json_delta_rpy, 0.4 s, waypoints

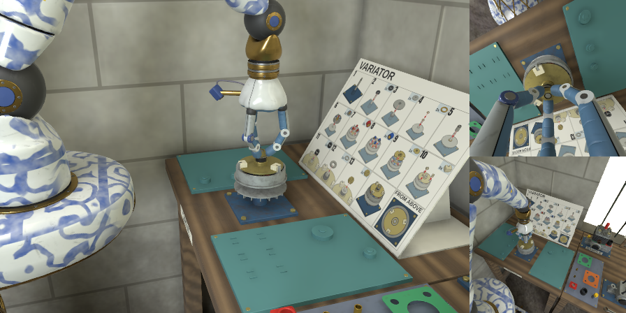R 489 57 932, 0 0 -100, 80 60 0, 13, tips 0 -14 146, 14 6 146, -12 8 146. Base. Camera 205 -702 1265, 26 88 -40, 96 -29 0

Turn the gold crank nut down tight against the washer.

{"arm": {"position": {"x": 0.3, "y": 1.1, "z": 0.9}, "rotation": {"roll": 0.0, "pitch": 0.1, "yaw": -11.3}, "grip": 0.08, "thumb": {"thumb_x": 0.0, "thumb_y": 21.5, "thumb_z": -12.5}, "index": {"index_x": -28.3, "index_y": -12.7, "index_z": -20.0}, "middle": {"middle_x": 24.7, "middle_y": -18.1, "middle_z": -19.9}}, "base": {"forward": -0.1, "left": 0.0, "turn_left": 0.0}}
